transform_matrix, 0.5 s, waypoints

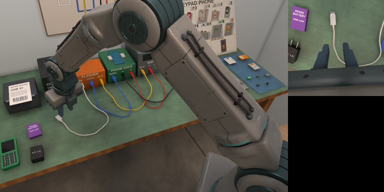R 664 -112 98, 22 -8 -97, -32 -95 0, 28. Base. Camera 216 328 718, 25 -69 -68, -92 -39 5
matrix: 0.919 -0.325 0.222 0.664 -0.315 -0.946 -0.081 -0.112 0.236 0.004 -0.972 0.098; gripper: 0.028
base: 0.000 0.000 0.000

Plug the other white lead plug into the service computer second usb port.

matrix: 0.909 -0.356 0.218 0.717 -0.345 -0.935 -0.087 -0.126 0.234 0.004 -0.972 0.046
